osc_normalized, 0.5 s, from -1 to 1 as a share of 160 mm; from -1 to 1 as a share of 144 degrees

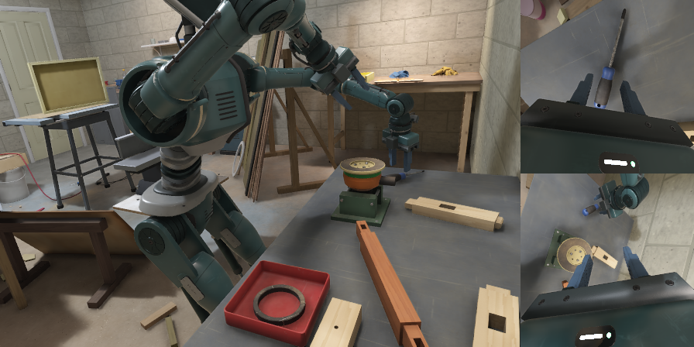R 430 91 1086, 52 44 -73, 66 33 67, 56. L 564 314 817, 5 17 -98, 67 -73 -9, 50. Base. Camera 468 -843 1227, -31 89 -34, 95 29 -10

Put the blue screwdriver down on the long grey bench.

[0.000, 0.000, 0.000, 0.000, 0.000, 0.000, -0.01, -0.185, -0.011, 0.339, 0.000, 0.000, 0.000, 0.10, 0.000, 0.000, 0.000]
